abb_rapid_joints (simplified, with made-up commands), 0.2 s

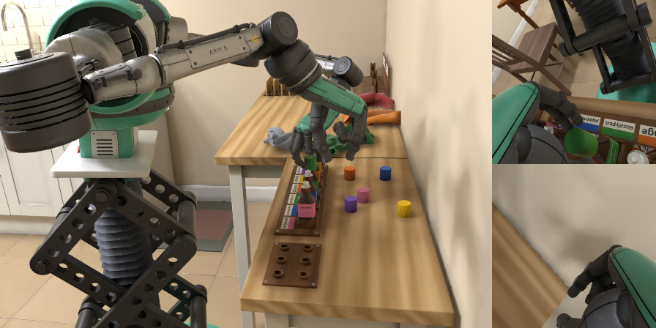R joints 105 100 -93 136 70 -65 40, 404 -329 253, 0 1 -100, 100 0 0, 11, tips 15 29 124, 15 65 126, 6 44 74, -10 40 66, -21 39 60. L joints 82 20 -88 73 114 -92 -103, 432 19 115, 0 0 -100, 91 42 0, 38, tips 15 -20 125, 23 -73 125, 6 -73 126, -10 -41 64, -22 -40 58. Torso joints 263. Camera 199 -1050 524, 7 93 -35, 99 -10 -7
T_ROB_R: MoveAbsJ [104.6,100.2,-92.8,136.2,70.2,-65.4,40.5], v10, fine, tool0;
T_ROB_R: g_MoveTo 10.8;
T_ROB_R: Set_thumb [15.3,28.8,124.3];
T_ROB_R: Set_index [15.3,65.5,125.7];
T_ROB_R: Set_middle [6.2,43.6,74.0];
T_ROB_R: Set_ring [-10.1,40.2,65.9];
T_ROB_R: Set_little [-21.2,38.8,59.6];
T_ROB_L: MoveAbsJ [81.6,19.9,-87.6,72.8,113.8,-92.1,-103.2], v10, fine, tool0;
T_ROB_L: g_MoveTo 37.9;
T_ROB_L: Set_thumb [15.2,-20.1,124.8];
T_ROB_L: Set_index [23.3,-72.7,125.4];
T_ROB_L: Set_middle [6.0,-73.3,125.6];
T_ROB_L: Set_ring [-10.1,-41.0,64.1];
T_ROB_L: Set_little [-21.6,-39.7,58.2];
Set_torso [263.1];

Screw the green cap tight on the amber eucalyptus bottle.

T_ROB_R: MoveAbsJ [104.6,100.2,-92.8,136.3,70.2,-65.5,40.6], v10, fine, tool0;
T_ROB_R: g_MoveTo 10.1;
T_ROB_R: Set_thumb [15.2,28.9,124.3];
T_ROB_R: Set_index [14.7,65.2,124.9];
T_ROB_R: Set_middle [6.1,43.7,74.1];
T_ROB_R: Set_ring [-10.1,40.2,66.1];
T_ROB_R: Set_little [-20.8,38.8,59.6];
T_ROB_L: MoveAbsJ [80.3,23.8,-86.2,77.0,113.7,-86.3,-94.3], v100, fine, tool0;
T_ROB_L: g_MoveTo 38.2;
T_ROB_L: Set_thumb [15.3,-19.4,124.8];
T_ROB_L: Set_index [23.4,-72.8,125.2];
T_ROB_L: Set_middle [6.0,-73.4,125.6];
T_ROB_L: Set_ring [-10.1,-41.1,65.1];
T_ROB_L: Set_little [-21.5,-39.7,59.4];
